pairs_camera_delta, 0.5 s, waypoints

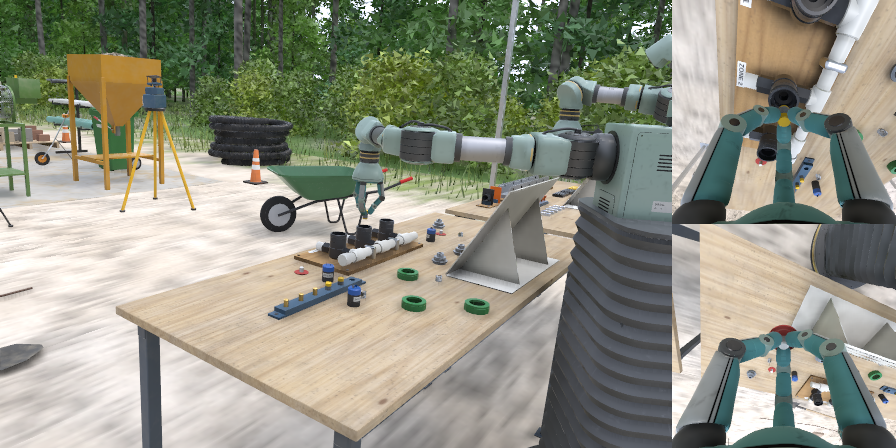R 733 -186 1728, -5 97 24, -73 12 -67, 6, tips 0 -11 145, 10 5 146, -10 5 146. L 91 -43 1638, -6 97 24, 99 3 13, 10, tips 0 13 146, 11 -6 146, -11 -6 146. Base. Camera 484, 6 -97 -24

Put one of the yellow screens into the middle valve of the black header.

R: position x=+0 y=+0 z=+0 grip=-6 thumb thumb_x=+0 thumb_y=+9 thumb_z=-5 index index_x=-14 index_y=-8 index_z=-8 middle middle_x=+15 middle_y=-8 middle_z=-10 | L: position x=-2 y=+35 z=+8 rotation rx=-0.2 ry=+0.1 rz=-0.2 grip=-10 thumb thumb_x=+0 thumb_y=-10 thumb_z=-5 index index_x=-14 index_y=+8 index_z=-8 middle middle_x=+14 middle_y=+8 middle_z=-8 | base forward=+0 left=+0 turn_left=+0.0
